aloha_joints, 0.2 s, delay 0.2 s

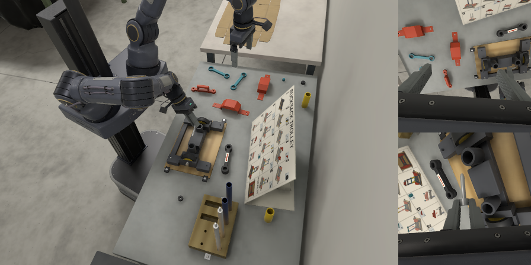R joints -12 76 35 114 65 -73 44, 405 45 141, 54 -7 -84, -83 9 -55, 14. L joints -3 27 0 79 -21 76 8, 517 258 402, 0 0 -100, 0 -100 0, 110. Torso joints 586. Base. Camera 905 -532 1095, -39 46 -80, 84 54 -10
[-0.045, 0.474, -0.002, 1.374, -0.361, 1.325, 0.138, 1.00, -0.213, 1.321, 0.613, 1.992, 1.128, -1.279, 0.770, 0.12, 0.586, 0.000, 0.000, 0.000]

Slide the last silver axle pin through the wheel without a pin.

[-0.044, 0.475, -0.001, 1.374, -0.360, 1.325, 0.137, 1.00, -0.518, 1.542, 0.669, 1.552, 1.463, -1.432, 0.409, 0.00, 0.586, 0.000, 0.000, 0.000]
